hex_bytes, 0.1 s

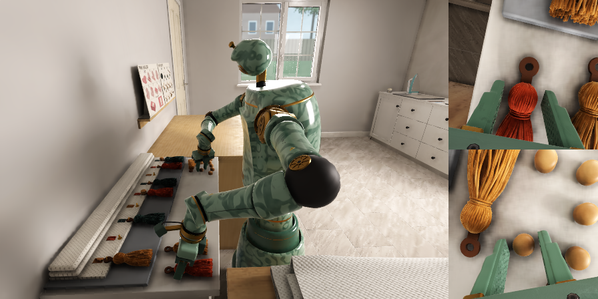R -130 551 1100, -17 94 30, 85 -1 53, 34. L -133 547 469, -33 94 -1, -3 0 100, 43. Base. Camera 1350, 0 37 93, 100 1 0

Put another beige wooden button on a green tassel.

7FA80480C800800800B0D7FA7FF8078008008009B2800800800
